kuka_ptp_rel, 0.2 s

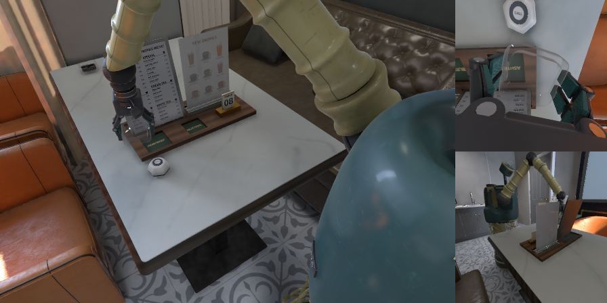R joints 140 3 -21 105 15 -33 38, 722 -438 118, 6 -8 -100, 92 40 3, 88. Torso joints 530. Base. Camera 304 290 718, 12 -74 -67, -99 -14 -2

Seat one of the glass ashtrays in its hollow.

PTP_REL {A1 0.47, A2 4.42, A3 -0.43, A4 2.28, A5 -5.10, A6 4.45, A7 -8.86}
GRIP(71.9)
